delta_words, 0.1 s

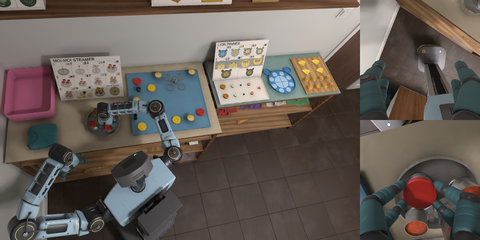R -258 1528 668, 0 100 0, -100 0 0, 43, tips 19 -30 130, 19 30 131, -19 29 130, -19 -30 131. L -344 1259 321, 0 100 0, 75 0 66, 112, tips 19 66 131, 19 -66 131, -19 -66 131, -19 66 131. Base. Camera 1607, 12 89 43, 99 -14 0

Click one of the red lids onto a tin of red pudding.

R right 0 open 6t500496500i500504500m500504500r500496500 L right 0 B500500500
